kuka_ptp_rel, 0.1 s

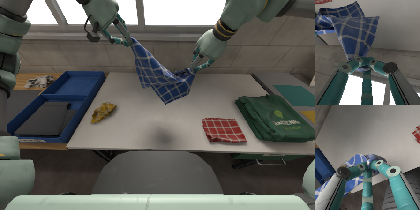R joints 127 42 -105 107 -100 84 23, 524 -157 1199, 37 21 -90, -87 -25 -42, 0, tips 0 -6 148, 10 6 148, -4 3 148. L joints 105 35 -60 98 132 -116 34, 540 114 1290, 43 -38 -82, -20 85 -49, 0, tips 0 5 148, 5 -3 148, -9 -7 149. Torso joints 398. Base. Head 0 49. Camera 105 0 1430, 66 0 -75, 0 -100 0

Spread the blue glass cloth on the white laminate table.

R: GRIP(33.1)
L: GRIP(28.6)
